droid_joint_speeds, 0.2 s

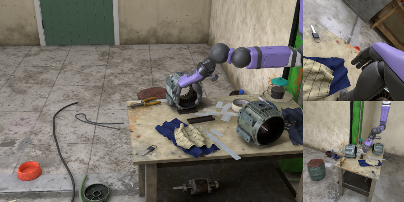R joints -39 -16 112 17 -60 -11, 314 204 716, 3 -8 -100, 86 51 -2, 61, tips 15 9 122, 21 85 123, 4 85 123, -12 86 120, -28 89 104. Torso joints 249. Base. Camera -351 1284 1395, 54 -69 -48, -79 -62 0

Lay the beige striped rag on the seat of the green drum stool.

[0.17, -0.27, -0.20, -1.10, 0.47, 0.34, 0.45, 0.001, 0.042, -0.006, 0.000, -0.029, 0.000, 0.000, -0.018, -0.005, 0.000, 0.000, 0.000, 0.001, -0.004, 0.000, 0.000, 0.000, 0.000, 0.00]
